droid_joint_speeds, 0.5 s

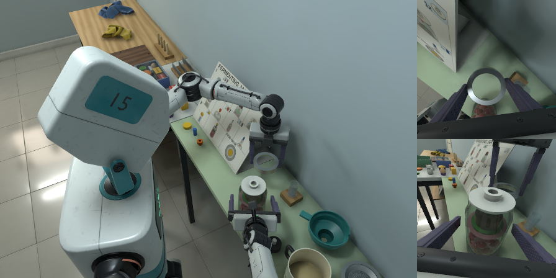R joints 100 27 -125 109 -59 -5 -31, 449 105 89, 20 87 -46, 97 -23 -1, 128. L joints 101 39 -95 82 98 -93 110, 532 229 131, 1 0 -100, 92 -39 1, 91. Torso joints 360. Base. Camera 224 -529 1035, 9 71 -70, 98 -17 -4

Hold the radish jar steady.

[-0.04, 0.00, 0.02, -0.02, -0.02, 0.00, -0.01, 0.00, 0.34, -0.21, 0.10, 0.08, 0.29, -0.26, 0.84, 0.36, 0.002, 0.000, 0.000, 0.000]
